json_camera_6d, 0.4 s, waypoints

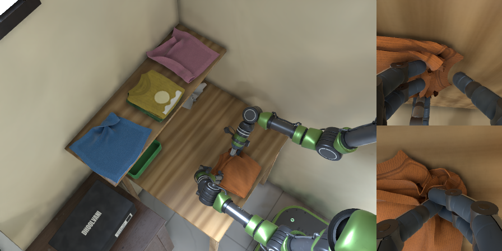R 219 125 1785, -6 56 82, 58 -65 49, 0, tips 0 -5 144, 12 -3 144, -12 4 148. L 116 210 1744, 39 -11 91, -81 -51 29, 30, tips 0 24 146, 12 -23 147, -12 -23 147. Base. Camera 2493, -4 -44 -90
{"right": {"position": [0.219, 0.125, 1.785], "rotation": [-0.812, -0.509, 0.286, 0.580, -0.652, 0.488], "gripper": 0.000, "thumb": [0.000, -0.005, 0.144], "index": [0.012, -0.003, 0.144], "middle": [-0.012, 0.004, 0.148]}, "left": {"position": [0.116, 0.210, 1.744], "rotation": [-0.432, 0.856, 0.286, -0.814, -0.506, 0.286], "gripper": 0.030, "thumb": [0.000, 0.024, 0.146], "index": [0.012, -0.023, 0.147], "middle": [-0.012, -0.023, 0.147]}, "base": [0.000, 0.000, 0.000]}

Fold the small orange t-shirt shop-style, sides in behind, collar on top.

{"right": {"position": [0.223, 0.121, 1.787], "rotation": [-0.812, -0.509, 0.286, 0.579, -0.643, 0.501], "gripper": 0.021, "thumb": [0.000, -0.022, 0.146], "index": [0.012, 0.018, 0.146], "middle": [-0.012, 0.021, 0.146]}, "left": {"position": [0.116, 0.210, 1.743], "rotation": [-0.432, 0.855, 0.286, -0.814, -0.506, 0.286], "gripper": 0.030, "thumb": [0.000, 0.024, 0.146], "index": [0.012, -0.023, 0.146], "middle": [-0.012, -0.023, 0.147]}, "base": [-0.001, 0.000, 0.000]}
